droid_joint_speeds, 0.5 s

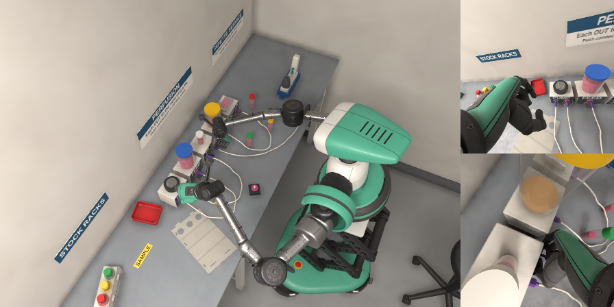R joints 90 0 -82 41 68 -89 141, 652 2 34, 19 47 -86, -8 -87 -49, 0, tips 14 39 104, 18 61 109, 7 45 63, -10 43 56, -22 42 51. L joints 86 77 -53 107 75 -76 61, 550 342 262, 16 -33 -93, -91 -42 0, 16, tips 17 -25 107, 17 -69 108, 6 -44 74, -10 -40 66, -21 -39 60. Torso joints 214. Base. Camera 53 883 1594, 28 -48 -83, -89 -46 -3

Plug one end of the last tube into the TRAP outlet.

[-0.02, 0.11, 0.01, 0.22, 0.00, -0.04, 0.11, 0.99, 0.000, 0.000, 0.000, 0.000, 0.000, 0.000, 0.000, 0.000, 0.000, 0.000, 0.000, 0.000, 0.000, 0.000, 0.000, 0.00, 0.01, 0.00, 0.01, 0.00, 0.00, 0.00, 0.83, 0.000, 0.000, 0.000, 0.000, 0.000, 0.000, 0.000, 0.000, 0.000, 0.000, 0.000, 0.000, 0.000, 0.000, 0.000, 0.000, 0.000, 0.000, 0.000]
